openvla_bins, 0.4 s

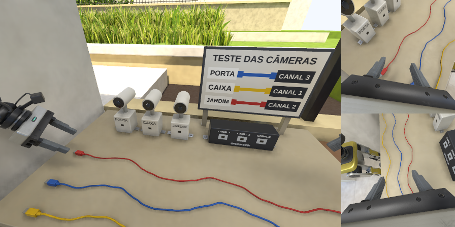R 347 87 279, -61 66 43, 11 -46 88, 73. L -333 86 481, 60 53 61, 19 64 -74, 67. Base. Camera 442, 0 -86 -50

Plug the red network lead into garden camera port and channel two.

158 156 146 120 157 87 151 124 135 145 121 109 185 137 128 128 128
